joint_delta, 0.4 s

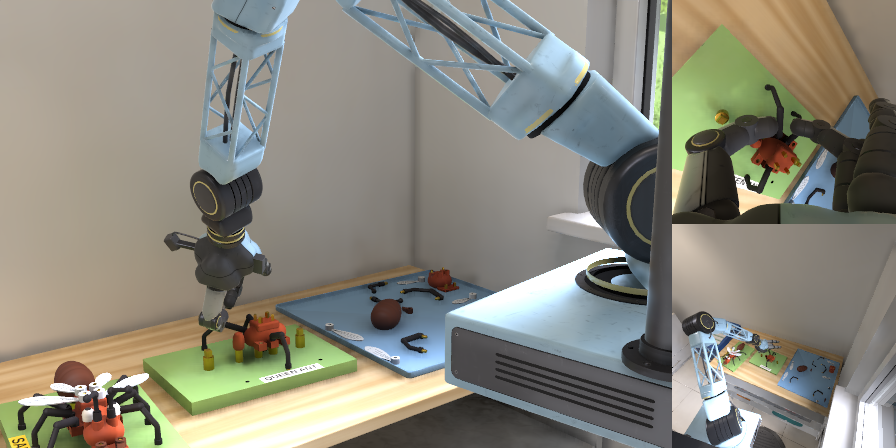R joints -39 47 -34 111 17 8 63, 771 63 878, 41 -26 -88, 39 -81 43, 14, tips 0 -20 157, 30 114 166, 0 18 160, -30 117 164. Torso joints 525. Camera -353 921 1361, 69 -69 -23, -71 -70 -2

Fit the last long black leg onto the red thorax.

R498492495501498506498502t500499500i500511491m500500500r500508494
